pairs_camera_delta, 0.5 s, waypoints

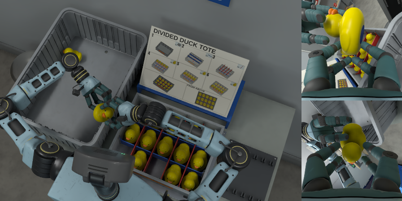R -158 48 1478, -77 0 63, 24 92 29, 46, tips 19 -31 131, 19 31 131, -19 31 131, -19 -31 131. L -174 22 1541, 63 77 10, -64 44 63, 35, tips 18 25 131, 19 -26 131, -19 -7 126, -19 7 126. Base. Camera 1699, -1 -41 -91

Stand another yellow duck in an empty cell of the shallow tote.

R: position x=-2 y=-1 z=+1 rotation rx=+0.1 ry=+0.0 rz=+0.1 grip=-24 thumb thumb_x=+0 thumb_y=+13 thumb_z=+0 index index_x=+0 index_y=-12 index_z=+0 middle middle_x=+0 middle_y=-12 middle_z=+0 ring ring_x=+0 ring_y=+12 ring_z=+0 | L: position x=+0 y=+0 z=+0 grip=-15 thumb thumb_x=+0 thumb_y=-15 thumb_z=-4 index index_x=+0 index_y=+22 index_z=-8 middle middle_x=+0 middle_y=+1 middle_z=+0 ring ring_x=+0 ring_y=-1 ring_z=-1 | base forward=+0 left=+0 turn_left=+0.0
